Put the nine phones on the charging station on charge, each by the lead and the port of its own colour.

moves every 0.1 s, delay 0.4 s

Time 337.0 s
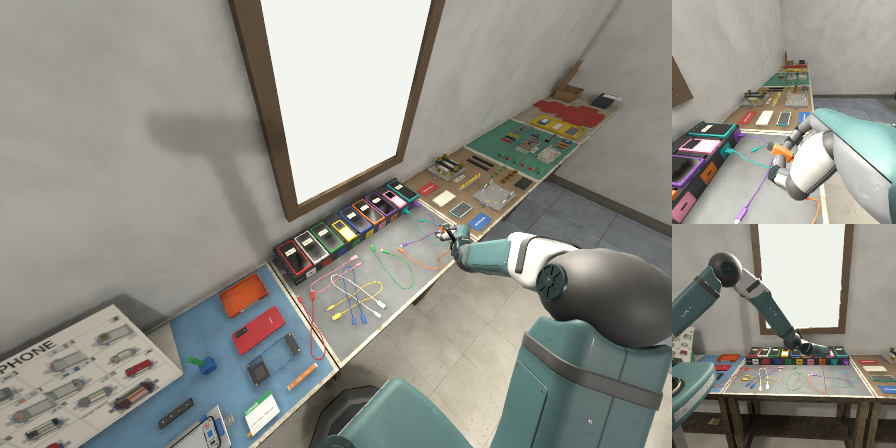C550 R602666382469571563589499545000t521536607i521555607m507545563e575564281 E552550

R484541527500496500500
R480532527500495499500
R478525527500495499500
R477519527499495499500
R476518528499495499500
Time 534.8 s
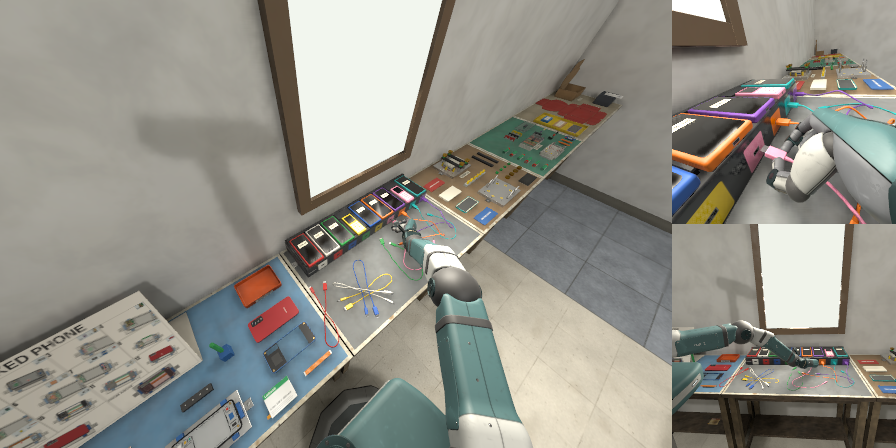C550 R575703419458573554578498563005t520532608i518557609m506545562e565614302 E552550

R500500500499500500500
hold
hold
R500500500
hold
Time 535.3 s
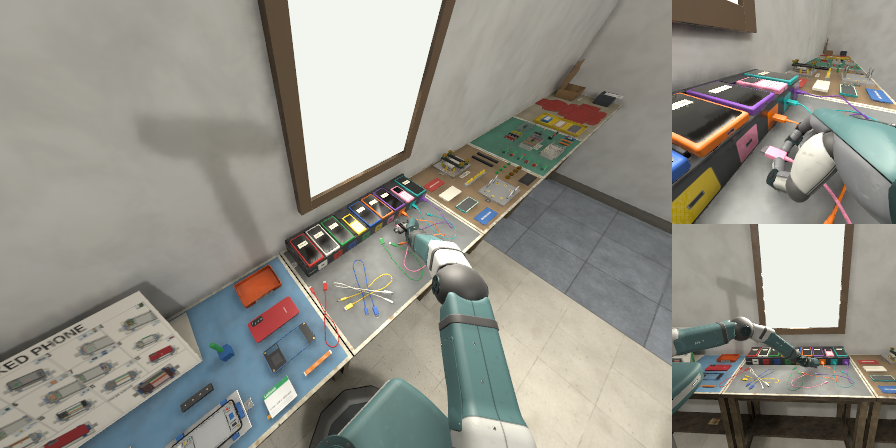C550 R576703417460579547575499566005t520532608i518557609m506545562e566611302 E552550

Rt500509495i503487491
R497500505501500500500
R493501511502499500500
R492502512502499500500
R495501509
R498499505
R498499502
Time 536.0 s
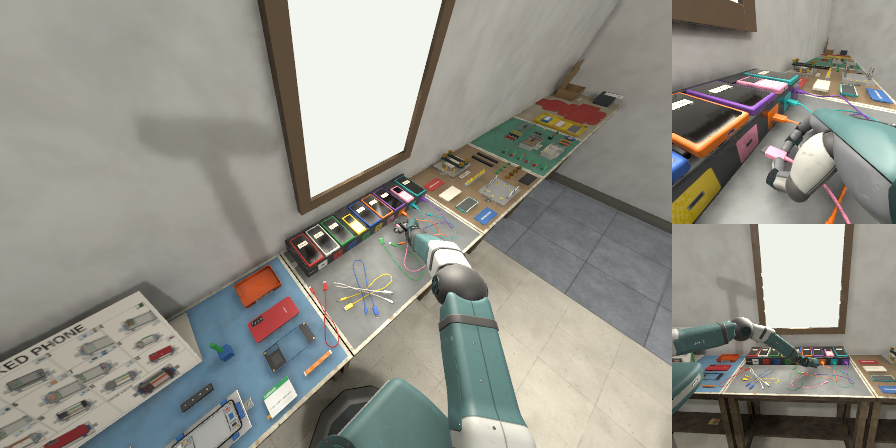C550 R575703420460578548574498567005t520532608i518557609m506545562e565614302 E552550

R498499501500500500500
hold
R498498500t499510495i503486491
R498498500t499512493i503484489
Rt500514492i504483488
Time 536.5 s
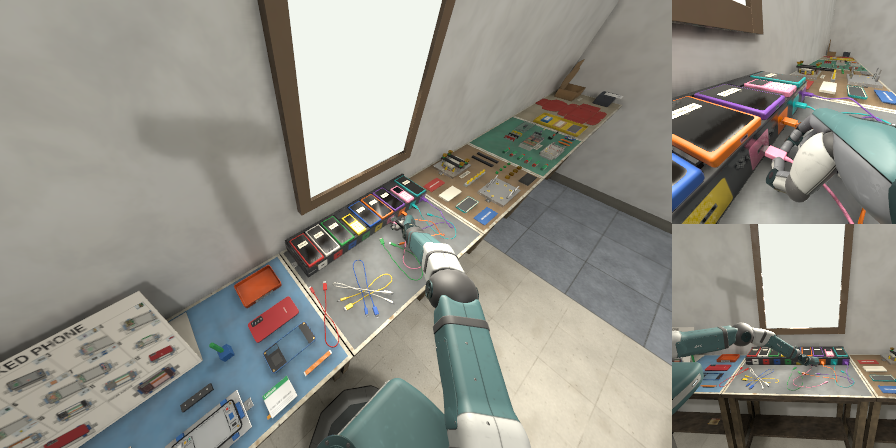C550 R573703422459578548574497567005t520532608i518557609m506545562e564617302 E552550

R499500501t500517491i504481486
Rt500518490i504480485
R500500501t500517491i504481486
R500500502t501519489i505480484
Rt501520488i505479483
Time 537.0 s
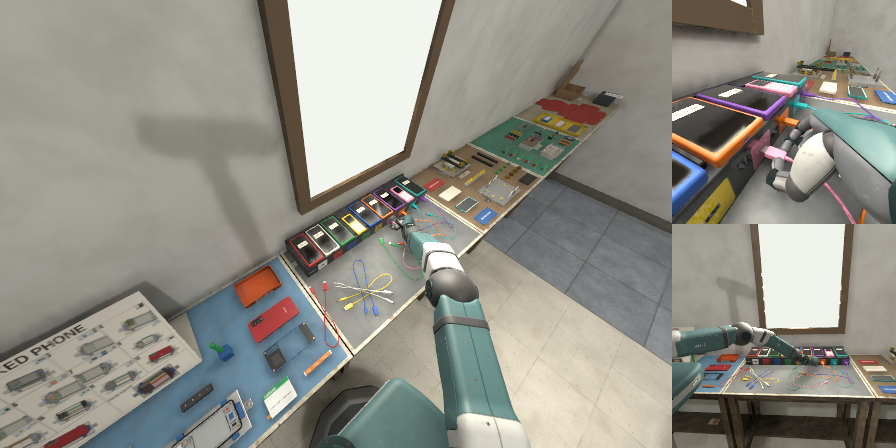C550 R573702422459577548574497567005t520532608i519557609m506545562e564617302 E552550

hold
R500499501
hold
hold
Rt501518490i505480485
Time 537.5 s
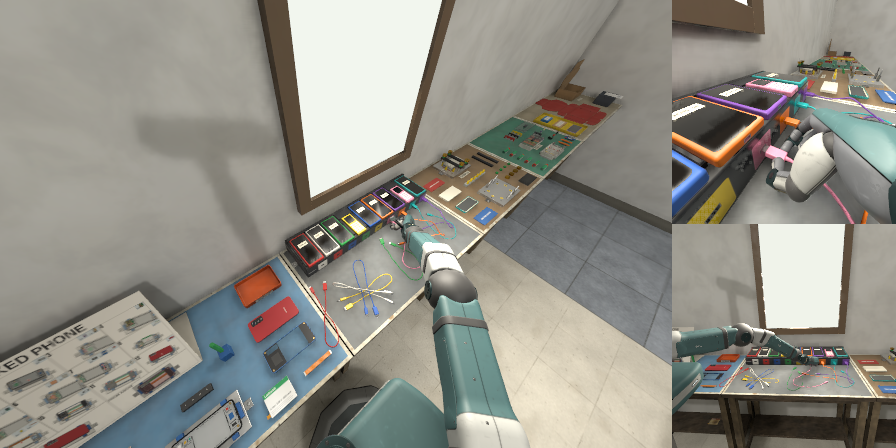C550 R572703423459578548574498567005t520532608i518557608m506545562e564618302 E552550

R499498501500499499500t500514492i504483488
R498497501t499512494i503485490
Rt499510495i503486491
R498498501t499508496i503487492
R498498501t499507496i502488492
R498498501i502489493
Rt500506497
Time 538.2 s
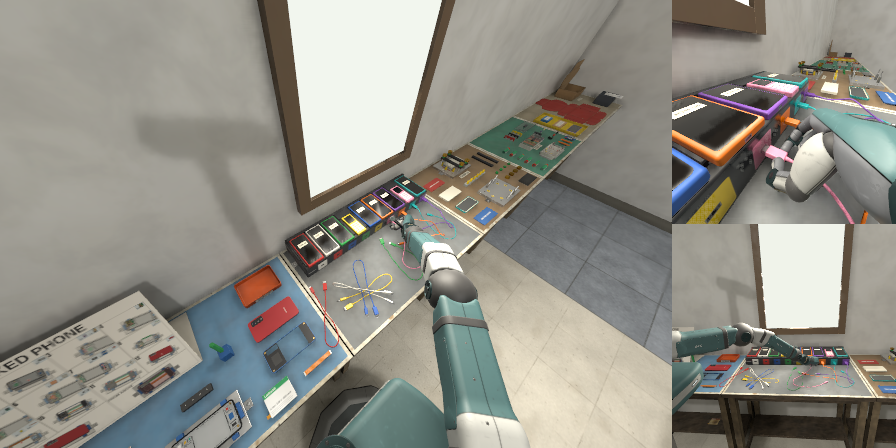C550 R572702423459578548573497568005t520532608i519557608m506545562e564617302 E552550

hold
Rt500505497i502490493
Ri502490494
hold
hold
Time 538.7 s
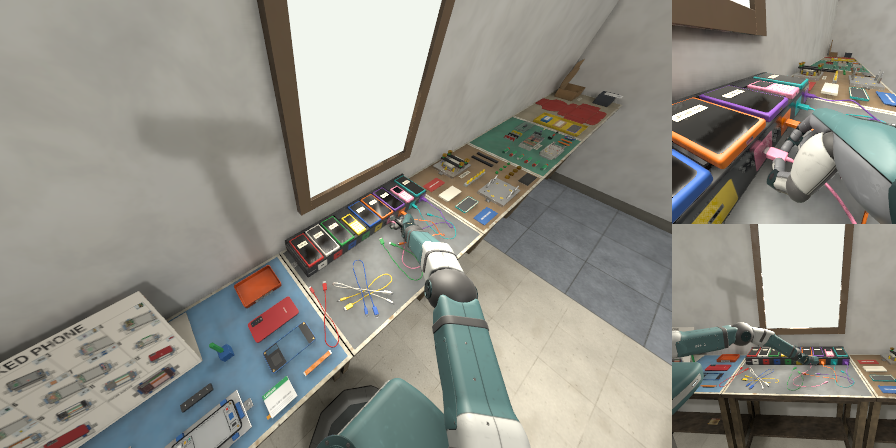C550 R572702423459578548573497568005t519531608i518557608m506545562e564617303 E552550

Rt501513493i504484489m500500502
Rt502522487i506477482
R498500501t503526484i507474478
R497500502t502526483
R496499504m500500499
R495499505
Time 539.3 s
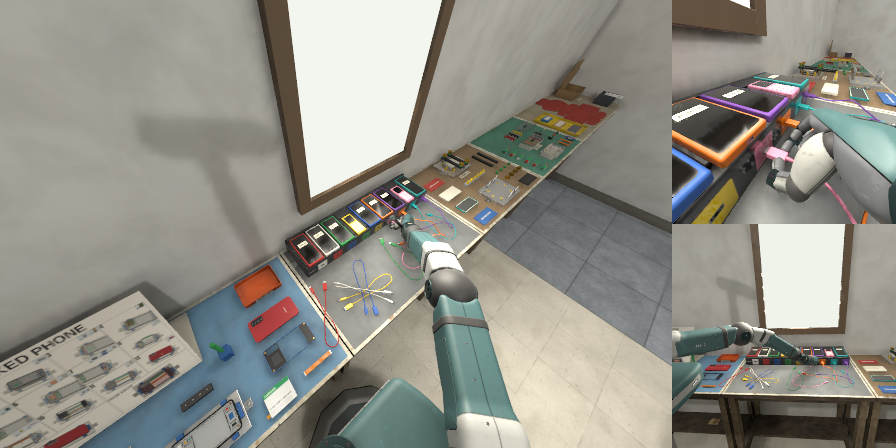C550 R572702423459578548573497568005t520532607i518557608m506545564e564617302 E552550

R494498505500499500500
R493498506
R492498506
Rt502527481i506474480
hold
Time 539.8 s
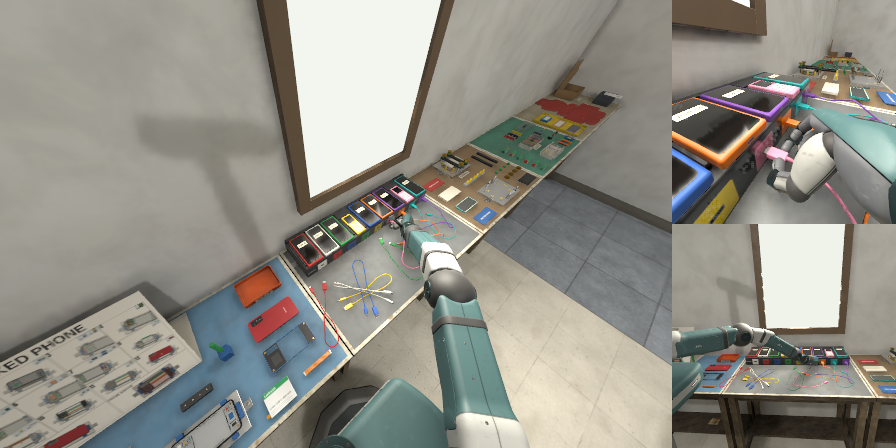C550 R571702423459578547573497568005t519532608i518557608m506545563e563618303 E552550

hold
R497499501500500500500
R497499502
R496499503
R495498504i507473478
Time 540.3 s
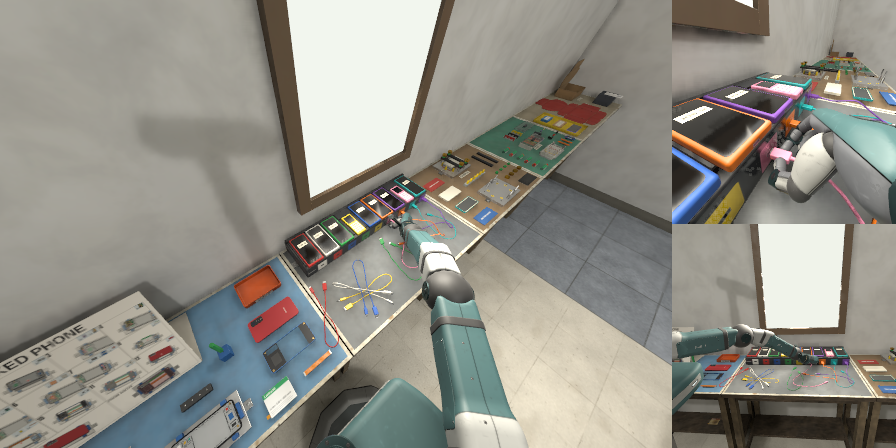C550 R570702424458578547573497568004t518533607i518558609m506545563e563619303 E552550

R494498505
hold
R494499505
hold
hold
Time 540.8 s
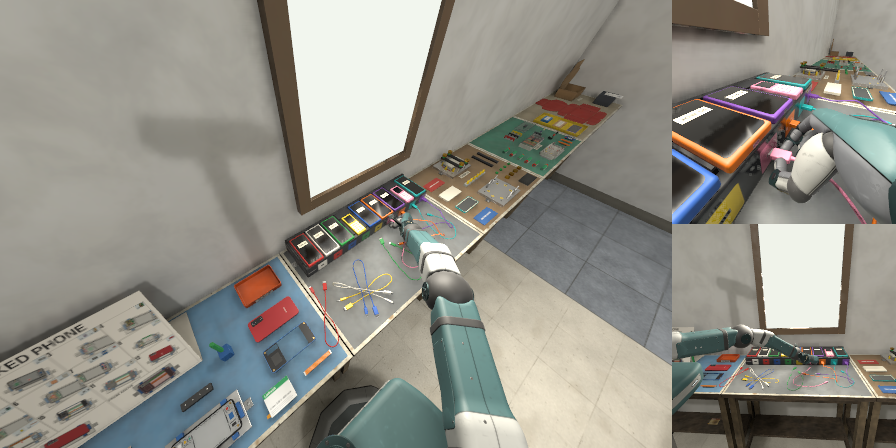C550 R570702425458578547573498568004t517533607i518558609m506545563e563620303 E552550

hold
R495498504
R494498505501499499500
hold
R494497506
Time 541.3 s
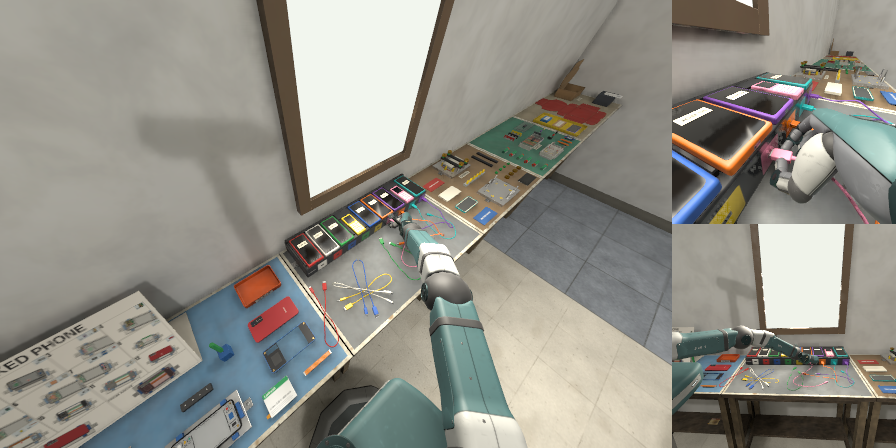C550 R570702425458578547573498568004t516533607i518558609m506545563e562621303 E552550

hold
hold
R496496504
hold
R499500500500500500500
hold
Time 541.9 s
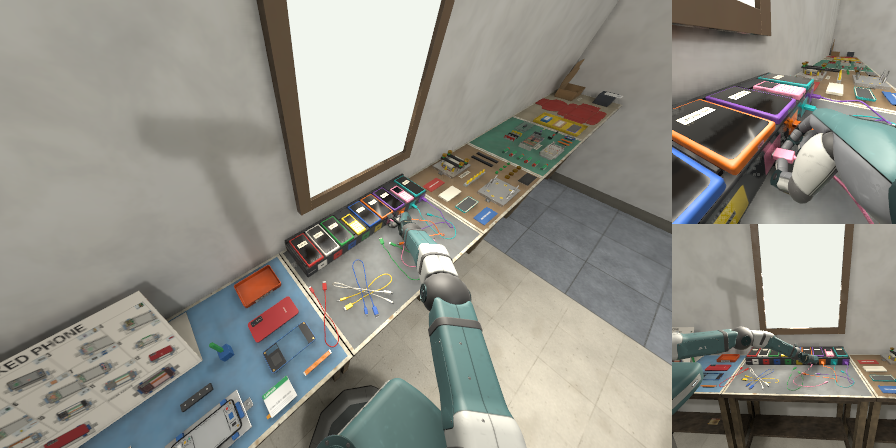C550 R569702426458577547573497569003t516534607i518558609m506545563e562622303 E552550

hold
hold
R500500500500500500500 B500500500
hold
hold
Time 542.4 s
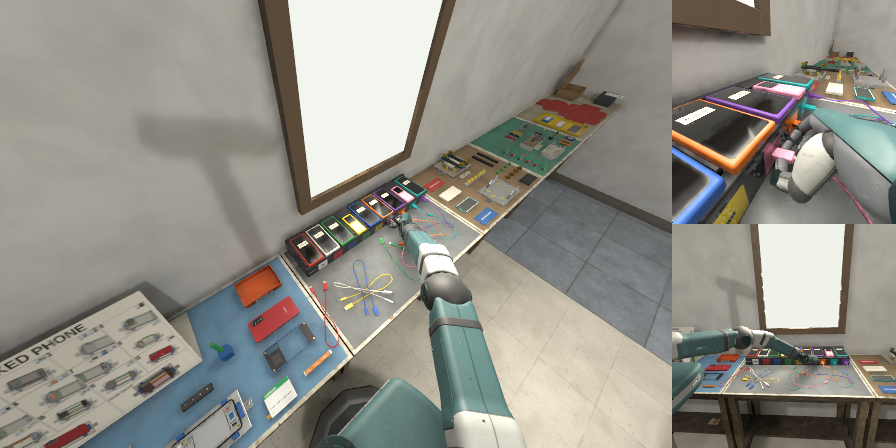C550 R570702425458577548573497568003t516534607i518558609m506545563e563621302 E552550

hold
Rt504525483i506473479
Rt502513493i503485492
Rt500499500i500499500
Rt500498500i500502500
Rt500495501i499505500
Rt500491500i499511498m500499503
Rt500490500m500500506
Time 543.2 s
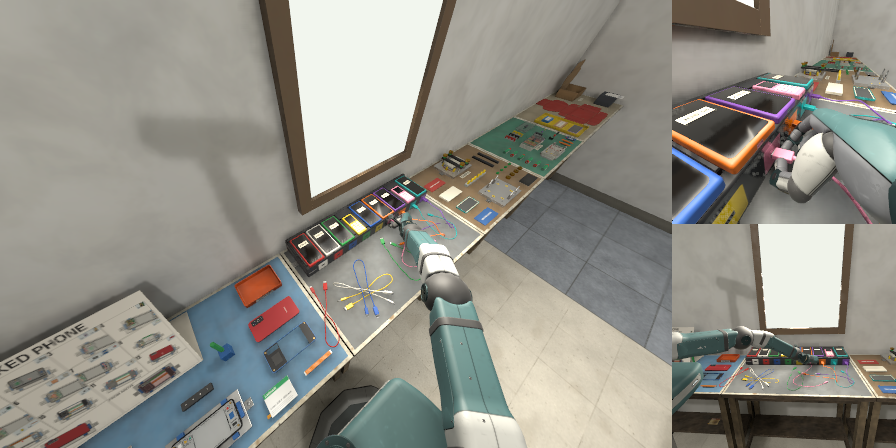C550 R570702425458577548573497568005t517532607i518559610m506545563e563621303 E552550

Rt500497499i499505499m500500506
Rt501502499m500500506
R501497498i500499500m500499505
R504493495m500499506
R507489491499501500500m500500505
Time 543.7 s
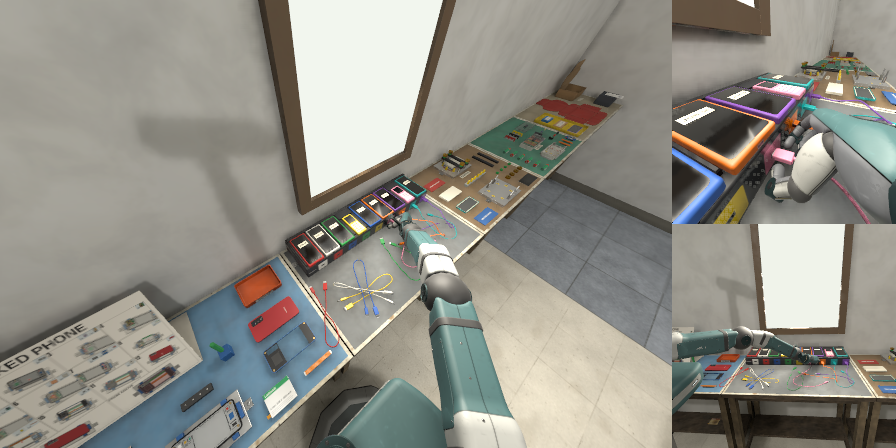C550 R570702426458577548573497568019t516523607i517569608m506545568e563621302 E552550

R509487488499502500500m500500502
R511479488
R513470489500502501500t499499500i500501500m500500499
R521471498501504502500
R531482511503507503500
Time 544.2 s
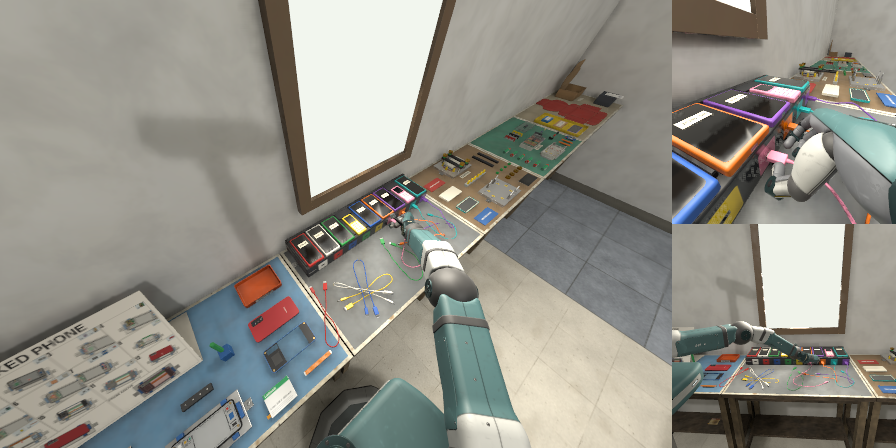C550 R573697422459577548574498567015t518526607i517568608m506544575e564613302 E552550

R538496521504508504500t500499500
R540503525505508504500
R530503518505506502500i500500499
R516501508503503501500
hold
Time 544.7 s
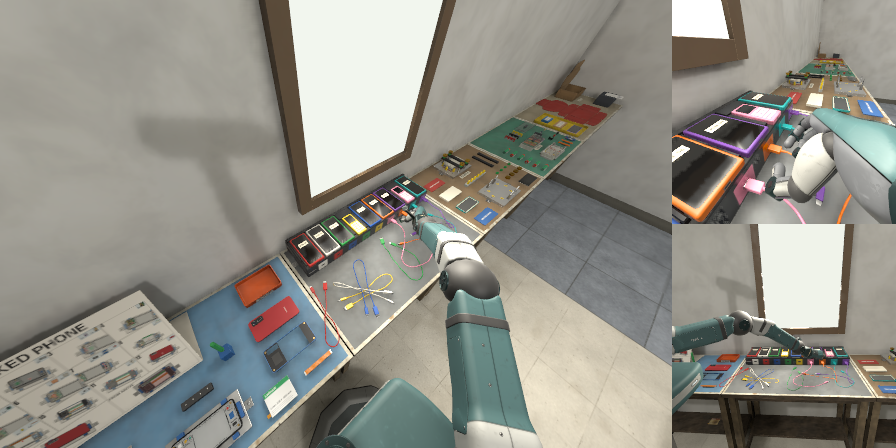C550 R587688426461573555581499559017t517525607i517569608m506544574e569609301 E552550

hold
hold
B496500500
B484500500
B468500499
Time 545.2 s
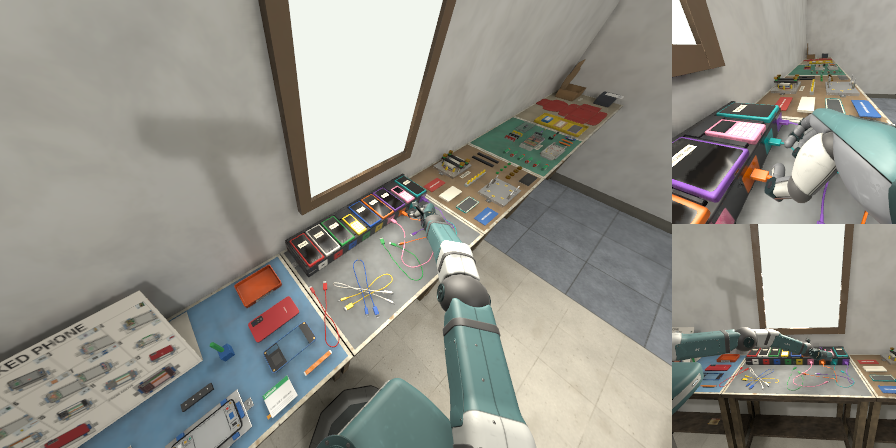C550 R593688429462571559583498556017t517525607i517569607m506544574e572621301 E552550

B454500499
B445500498
B441500498
B443500498
B449500498
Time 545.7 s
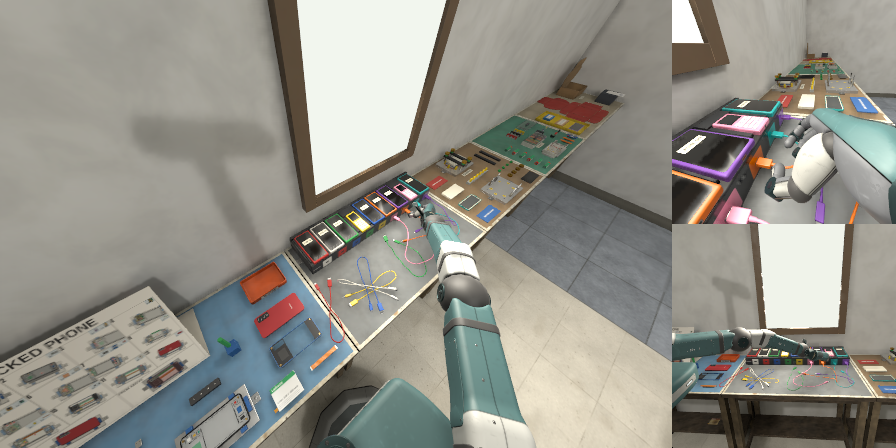C550 R593688429462571559583498556017t517525607i517569607m506544574e571620301 E552550

B460500499
B475500499
hold
hold
hold
